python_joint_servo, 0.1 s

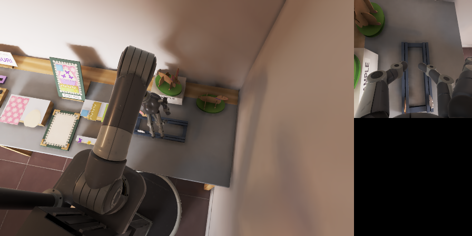R joints -5 61 20 109 123 -63 88, 510 32 130, 5 -56 -83, -97 -21 8, 25, tips 0 -26 176, 30 125 157, 0 23 178, -30 124 157. Torso joints 955. Base. Camera 114 -244 1308, 33 17 -93, 46 -89 0
arm.servo_j([-0.087, 1.057, 0.355, 1.908, 2.149, -1.099, 1.534])
arm.gripper.move(0.025)
arm.move_thumb(0.000, -0.026, 0.176)
arm.move_index(0.030, 0.125, 0.157)
arm.move_middle(0.000, 0.023, 0.178)
arm.move_ring(-0.030, 0.124, 0.157)
torso.move(0.955)
base.move(0.000, 0.000, 0.000)

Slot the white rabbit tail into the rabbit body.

arm.servo_j([-0.229, 1.106, 0.345, 1.905, 2.208, -1.166, 1.675])
arm.move_thumb(0.000, -0.025, 0.176)
arm.move_index(0.030, 0.124, 0.158)
